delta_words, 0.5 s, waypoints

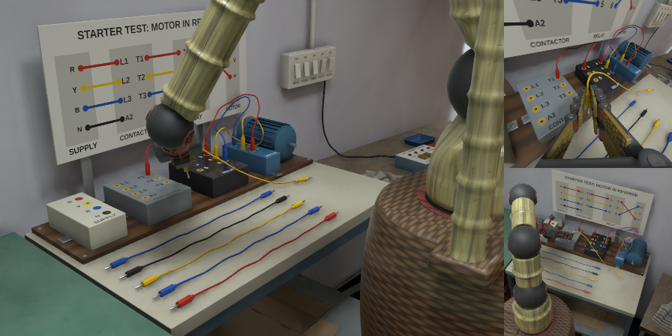R -156 414 1148, -4 53 85, 96 -21 18, 11. Base. Camera 561, 0 35 93, 100 1 0

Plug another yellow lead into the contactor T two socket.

R left 45 away 45 tipaway 20 ccw 24 tipleft 19 close 11 B500500500
